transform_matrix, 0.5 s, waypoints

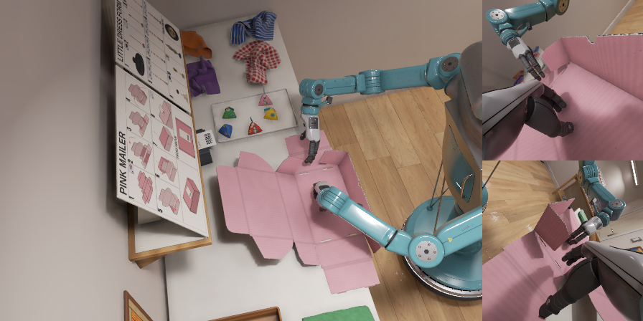R 625 -197 834, 33 3 -94, -4 100 2, 94, tips 15 -8 124, 21 101 125, 4 101 126. L 618 19 799, 14 -2 -99, 0 100 -2, 34, tips 13 -30 125, 19 -80 127, 4 -78 124. Base. Camera 821 822 2213, 3 -59 -80, -98 12 -12
right matrix: -0.943 -0.044 0.330 0.625 -0.036 0.999 0.031 -0.197 -0.331 0.017 -0.944 0.834; gripper: 0.094; thumb: 0.015 -0.008 0.124; index: 0.021 0.101 0.125; middle: 0.004 0.101 0.126
left matrix: -0.991 -0.003 0.137 0.618 -0.006 1.000 -0.016 0.019 -0.137 -0.016 -0.991 0.799; gripper: 0.034; thumb: 0.013 -0.030 0.125; index: 0.019 -0.080 0.127; middle: 0.004 -0.078 0.124
base: 0.000 0.000 0.000

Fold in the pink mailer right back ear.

right matrix: -0.947 -0.047 0.318 0.623 -0.039 0.999 0.032 -0.110 -0.319 0.018 -0.948 0.809; gripper: 0.095; thumb: 0.015 -0.009 0.124; index: 0.021 0.102 0.125; middle: 0.004 0.102 0.125
left matrix: -0.993 -0.003 0.121 0.614 -0.003 1.000 0.000 0.044 -0.121 0.000 -0.993 0.817; gripper: 0.051; thumb: 0.015 -0.015 0.124; index: 0.021 -0.082 0.125; middle: 0.004 -0.079 0.125
base: 0.000 0.000 0.001
